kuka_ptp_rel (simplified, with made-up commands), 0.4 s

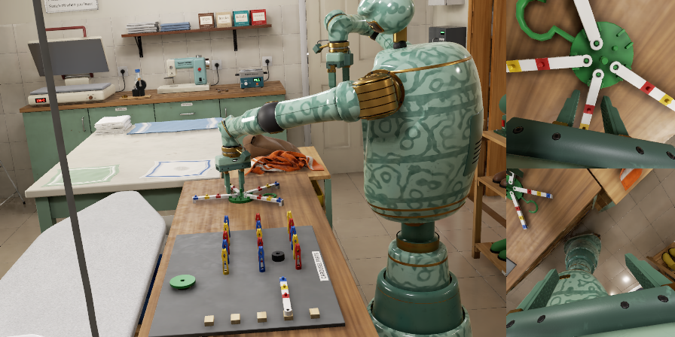R joints 131 45 -91 130 -92 113 -132, 299 -159 328, 0 0 -100, 0 -100 0, 110. L joints 84 -1 -99 35 117 -90 23, 598 64 18, 0 1 -100, 66 76 1, 36. Torso joints 369. Base. Camera -384 1638 598, 48 -84 -27, -87 -48 -7

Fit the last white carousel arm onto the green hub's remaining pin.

R: PTP_REL {A1 0.18, A2 -0.06, A3 0.11, A4 -0.09, A5 0.12, A6 0.15, A7 -0.05}
L: PTP_REL {A1 3.41, A2 2.94, A3 -0.70, A4 6.40, A5 2.46, A6 -2.22, A7 4.21}
SET_torso({t1 -1.1})
